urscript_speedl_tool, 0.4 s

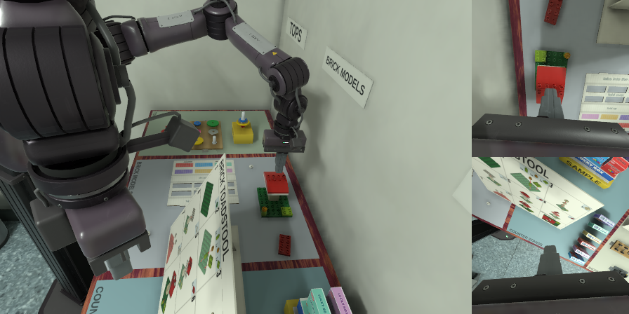R -117 281 174, 0 100 -1, 62 0 -78, 0. L 149 504 635, 0 100 0, -100 0 -3, 0. Base. Camera 642, 2 59 80, 100 -4 0

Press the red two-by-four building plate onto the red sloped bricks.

speedl(in_tool([-0.002, 0.003, 0.002, 0.00, 0.00, 0.00]), a=5) # right
rq_move(253) # right
speedl(in_tool([0.258, -0.005, 0.076, 0.02, 0.00, 0.30]), a=5) # left
rq_move(145) # left
set_base([0.000, 0.000, 0.000])
